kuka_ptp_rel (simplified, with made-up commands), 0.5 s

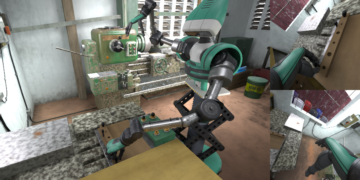R joints 108 47 -49 103 77 -115 47, 456 -202 586, 0 0 -100, 100 0 0, 96, tips 15 -12 123, 21 106 124, 4 106 125, -13 107 122, -28 104 102. L joints 42 40 -27 59 60 -51 -22, 620 391 62, 0 0 -100, -97 26 0, 11, tips 15 -31 124, 24 -55 126, 6 -59 125, -10 -40 66, -21 -39 59. Torso joints 256. Base. Camera 581 959 683, -9 -90 -42, -99 10 -1

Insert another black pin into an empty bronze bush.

L: PTP_REL {A1 0.02, A2 0.23, A3 0.04, A4 0.50, A5 -0.07, A6 -0.33, A7 0.36}
L: GRIP(0.0)
L: SET_thumb({thumb_x 1.0, thumb_y -12.8, thumb_z -3.5})
L: SET_index({index_x -0.9, index_y 2.4, index_z -2.3})
L: SET_middle({middle_x -0.7, middle_y 7.1, middle_z -2.7})
L: SET_ring({ring_x 0.1, ring_y -0.4, ring_z -5.1})
L: SET_little({little_x 0.9, little_y -0.3, little_z -3.7})
